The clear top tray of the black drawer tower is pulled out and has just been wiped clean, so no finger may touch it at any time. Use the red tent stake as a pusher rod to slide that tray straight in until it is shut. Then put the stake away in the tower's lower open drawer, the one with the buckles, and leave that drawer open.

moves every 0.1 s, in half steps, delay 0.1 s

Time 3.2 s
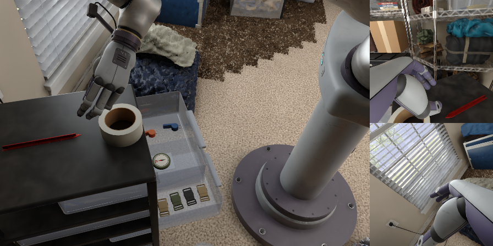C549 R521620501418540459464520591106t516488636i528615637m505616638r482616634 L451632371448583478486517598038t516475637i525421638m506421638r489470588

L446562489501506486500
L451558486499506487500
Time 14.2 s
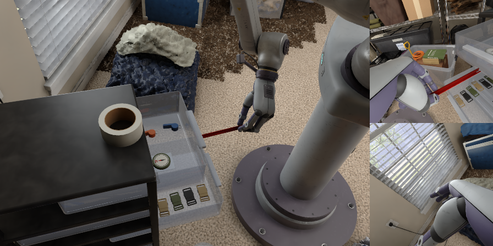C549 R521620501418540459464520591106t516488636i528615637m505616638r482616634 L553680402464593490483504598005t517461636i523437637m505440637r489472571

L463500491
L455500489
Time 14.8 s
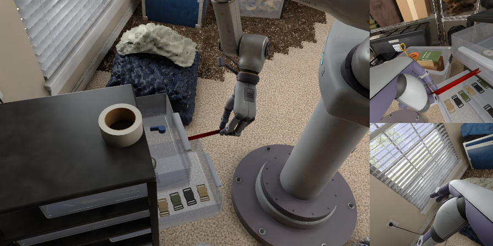C549 R521620501418540459464520591106t516488636i528615637m506616638r482616634 L537680397464593490482504598005t517461636i523437637m506440637r489472571

L442500482
L442500482
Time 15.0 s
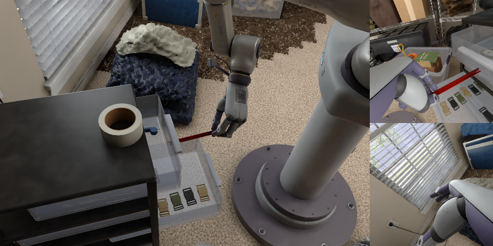C549 R521620501418540459464520591106t516488636i528615637m505616638r482616634 L530680396464593490482504598005t517461636i523437637m505440637r489472571

L445500483
L453500485
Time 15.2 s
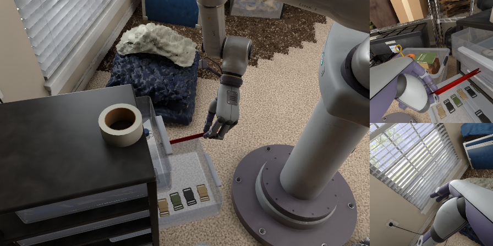C549 R521620501418540459464520591106t516488636i528615637m506616638r482616634 L524680394465593490482504598005t517461636i523437637m505440637r489472571

L465500490
L479500496
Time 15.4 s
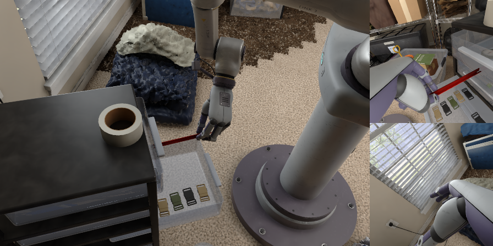C549 R521620501418540459464520591106t516488636i528615637m506616638r482616634 L521680393464593490482504598005t517461636i523437637m506440637r489472571

hold
hold
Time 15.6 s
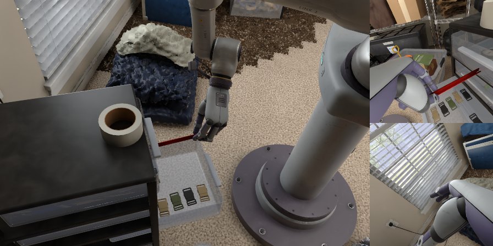C549 R521620501418540459464520591106t516488636i528615637m505616638r482616634 L520680393464593490482504598005t517461636i523437637m505440637r489472571

hold
L497500499
L495500498
L494500497
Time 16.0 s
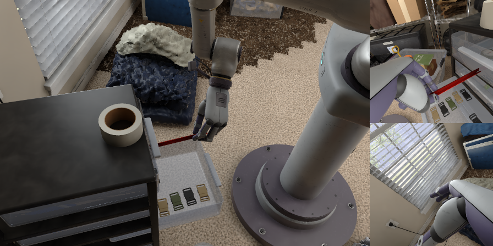C549 R521620501418540459464520591106t516488636i528615637m505616638r482616634 L519680393464593490483504598005t517461636i523437637m506440637r489472571

L494500497
L492500498
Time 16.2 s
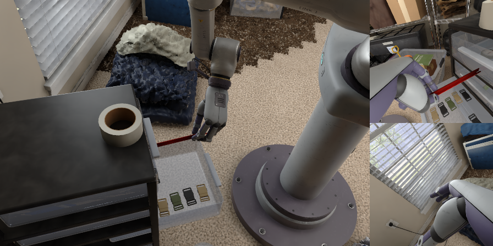C549 R521620501418540459464520591106t516488636i528615637m506616638r482616634 L519680392464593490483504598005t517461636i523437637m505440637r489472571

L493500499
L492500498
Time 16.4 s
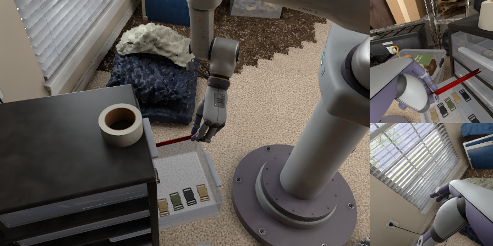C549 R521620501418540459464520591106t516488636i528615637m505616638r482616634 L518680392464593490483504598005t517461636i523437637m506440637r489472571

L492500498
L492500498
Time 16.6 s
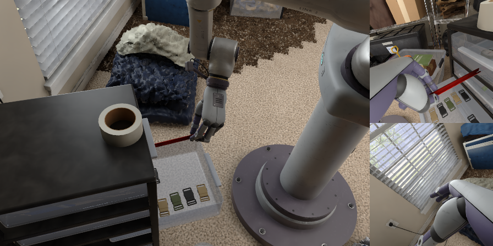C549 R521620501418540459464520591106t516488636i528615637m505616638r482616634 L517680392464593490482504598005t517461636i523437637m506440637r489472571

L493500499
L492500498
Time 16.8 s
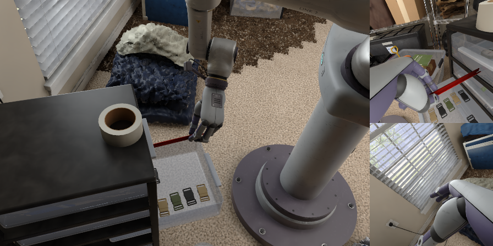C549 R521620501418540459464520591106t516488636i528615637m505616638r482616634 L516680392464593490482504598005t517461636i523437637m505440637r489472571

L492500498
L500500500
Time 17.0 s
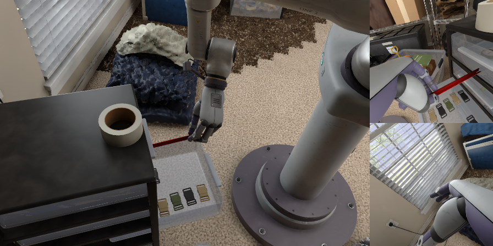C549 R521620501418540459464520591106t516488636i528615637m506616638r482616634 L516680391465593490482504598006t516461636i523438637m505440637r489472571

hold
hold
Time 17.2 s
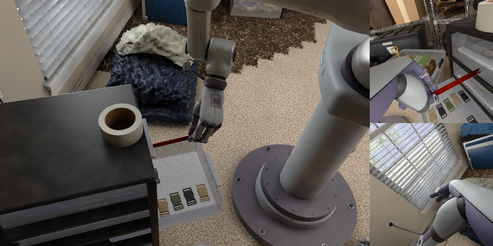C549 R521620501418540459464520591106t516488636i528615637m506616638r482616634 L516680392464593490482504598006t517461636i523437637m505440637r489472570

hold
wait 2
L523502508
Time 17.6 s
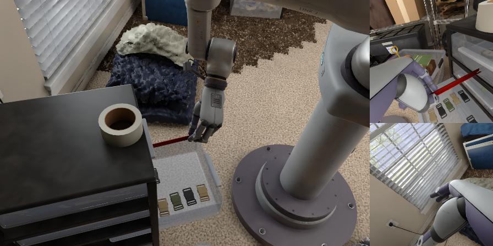C549 R521620501418540459464520591106t516488636i528615637m506616638r482616634 L516680392464593490482504598006t517461636i523438637m506440637r489472570

L545506514503500496500
L554522518508498491500
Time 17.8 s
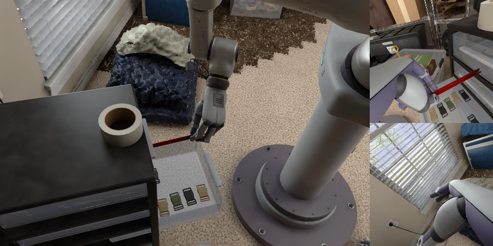C549 R521620501418540459464520591106t516488636i528615637m506616638r482616634 L521680393465593491483503598006t517461636i523438637m505440637r489472571

L544538517514498488500
L521558513521498484500
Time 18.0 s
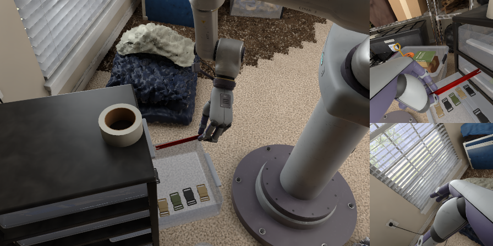C549 R521620501418540459464520591106t516488636i528615637m506616638r482616634 L526684395469595495482499598006t517461636i523437637m506440637r489472571

L498576505526498481500
L484590500524498482500
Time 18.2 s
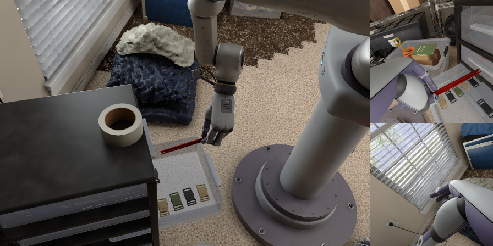C549 R521620501418540459464520591106t516488636i528615637m506616638r482616634 L526692396476597503480492598006t517461636i523437637m505440637r489472570

L478598498517498486500
L475600496509498492500
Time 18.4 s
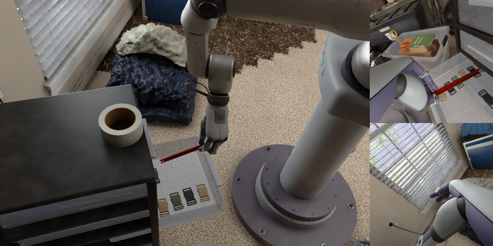C549 R521620501418540459464520591106t516488636i528615637m506616638r482616634 L524703397482598510479486597006t517461636i523437637m506440637r489472570

L473598492504500500500
L472592491501500506500
